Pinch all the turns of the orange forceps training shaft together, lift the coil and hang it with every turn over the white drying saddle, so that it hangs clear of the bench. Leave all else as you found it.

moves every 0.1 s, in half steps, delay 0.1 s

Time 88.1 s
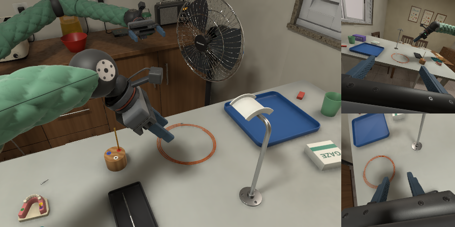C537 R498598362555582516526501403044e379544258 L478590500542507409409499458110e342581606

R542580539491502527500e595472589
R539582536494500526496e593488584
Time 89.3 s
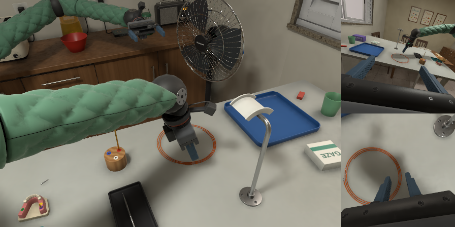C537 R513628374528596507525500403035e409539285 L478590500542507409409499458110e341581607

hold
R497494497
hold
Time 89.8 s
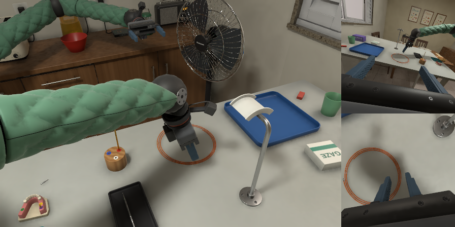C537 R513628374529596507525500403035e409539285 L478590500542507409409499458110e342581607

hold
R502504501500500506492
R508520501498500514500
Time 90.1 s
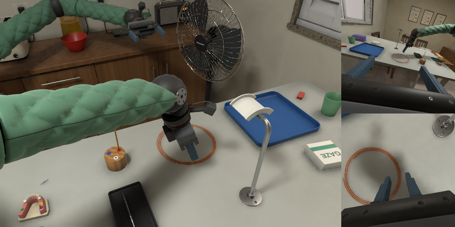C537 R512628374529596507525500403035e408539285 L478590500542507409409499458110e342581607

R514534502496500520486
R515542500495502524500
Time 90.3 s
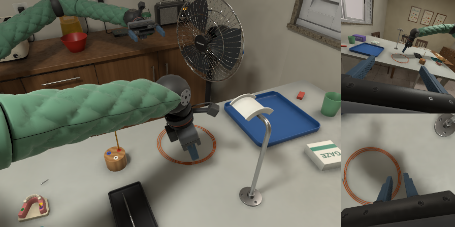C537 R513630374524597507525500403027e411540287 L478590500542507409409499458110e341581607

R511540500495500517500
R503530499497500507500
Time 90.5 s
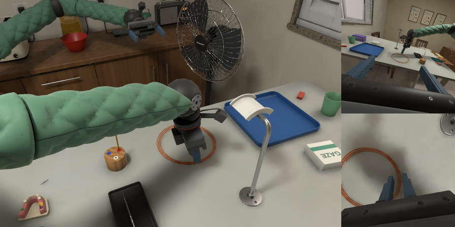C537 R516635374515599504525501403021e415542291 L478590500542507409409499458110e342581606

R499514497
R496506498
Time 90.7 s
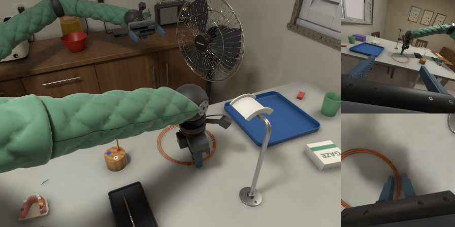C537 R516638374512599503525500403021e417543293 L478590500542507409409499458110e342581606

hold
hold
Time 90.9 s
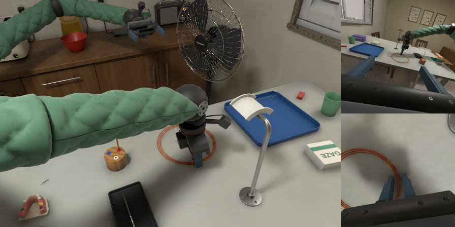C537 R516638374512599503525500403021e418543294 L478590500542507409409499458110e341581607

hold
R496502498500500500497
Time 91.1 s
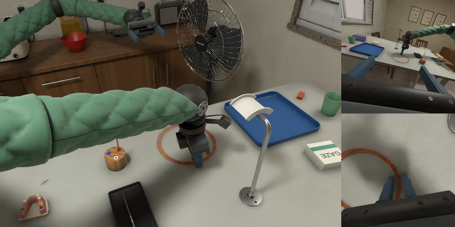C537 R516638374512599503525500403021e418543294 L478590500542507409409499458110e341581607

R496498498
hold
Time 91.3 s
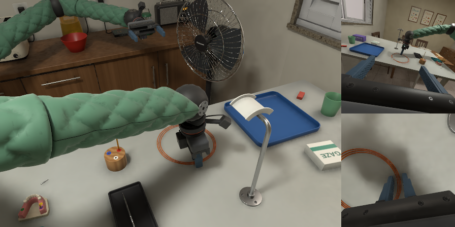C537 R516638374512599503525500403019e418543294 L478590500542507409409499458110e341581607

R496498498500500500497
hold
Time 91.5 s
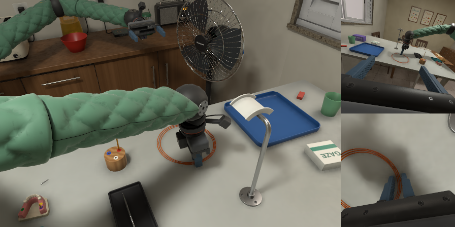C537 R516638374512599503525500403018e418543294 L478590500542507409409499458110e341581607

R498498499500500500497
hold
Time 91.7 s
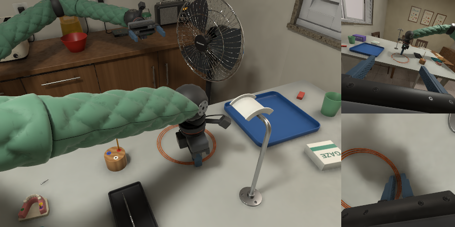C537 R516638374512599503525500403015e418543294 L478590500542507409409499458110e341581607

R498498499500500500497
hold
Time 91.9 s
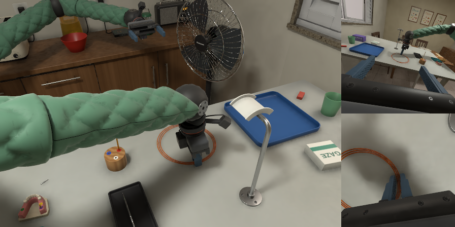C537 R516638374512599503525500403013e418543294 L478590500542507409409499458110e341581607

R499498497500500500497
hold
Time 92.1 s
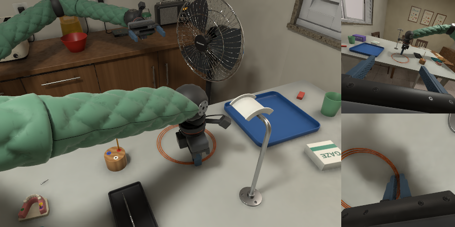C537 R516638374512599503525500403010e418543294 L478590500542507409409499458110e341581607

hold
hold
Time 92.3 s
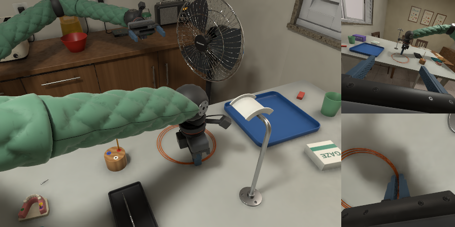C537 R516638374512599503525500403006e418543294 L478590500542507409409499458110e341581607

R497490501
R497480503500500500496
R496470505e507502509
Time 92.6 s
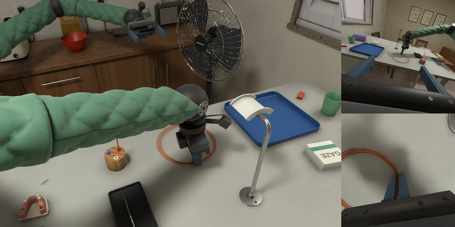C537 R516638374512599503525500403005e417542294 L478590500542507409409499458110e341581607

R495460507501500498500e505500509
R495446511e502492512
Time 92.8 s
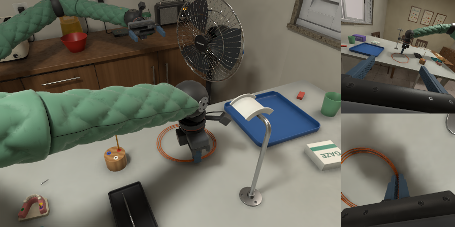C537 R516634375512599503525500403005e416541293 L478590500542507409409499458110e341581607

R494432519502498496500
R493424523502496496508
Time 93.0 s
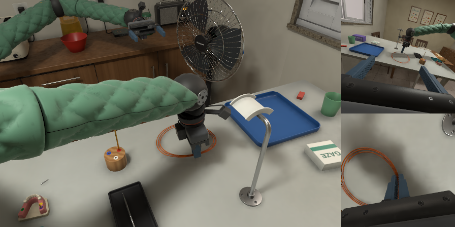C537 R516630376512599503525500403005e416540294 L478590500542507409409499458110e341581607

R490416524502496496500
R493408523503498493500e496476516
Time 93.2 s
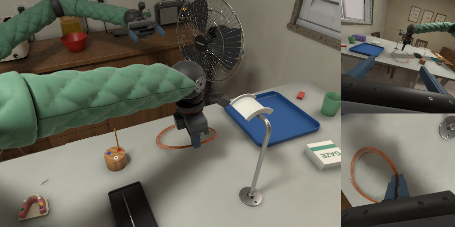C537 R515622379514599504526500404005e414537294 L478590500542507409409499458110e341581607

R497404523502496490508e495478513
R502404516502496490500e495480513
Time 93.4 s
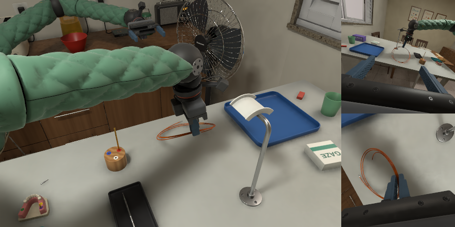C537 R515612381516599505527501404006e412533295 L478590500542507409409499458110e341581607

R508402512505496489500
R514406502506494485500
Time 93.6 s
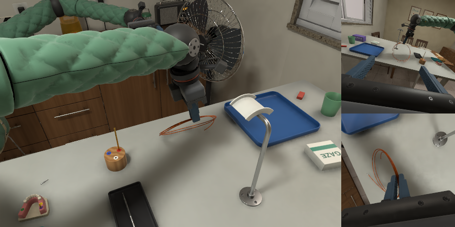C537 R515602383520598506529500404006e410530295 L478590500542507409409499458110e341581607

R520408493505494483500
R527412483506494481500
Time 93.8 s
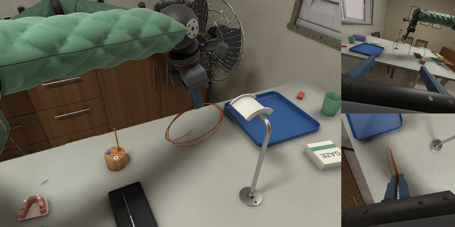C537 R516592384525597509531501405006e408528295 L478590500542507409409499458110e342581607

R531418478508494482500e499506493
R533428473508494482500e502512490
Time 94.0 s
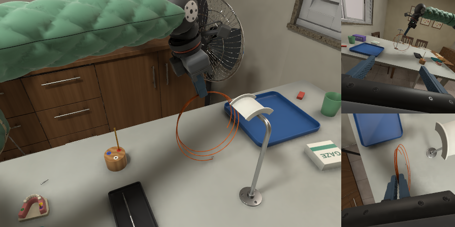C537 R519583383531594511533500406006e405526294 L478590500542507409409499458110e341581607

R531440472507494483500e504510495
R524450478503496486500e504506500
